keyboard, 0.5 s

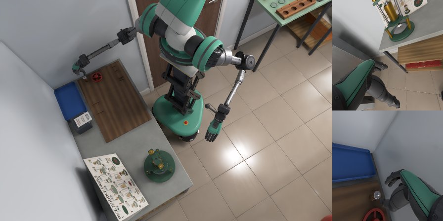R -745 1489 956, 0 100 1, -96 -1 27, 42, tips 15 18 124, 24 75 125, 6 75 125, -10 40 66, -22 39 59. L 219 1488 463, 0 100 1, 50 -1 86, 96, tips 15 12 123, 21 -101 126, 4 -106 126, -13 -107 122, -28 -104 102. Base. Camera 1609, -5 92 39, 100 5 0

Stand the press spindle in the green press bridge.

R> d4 f18 s3
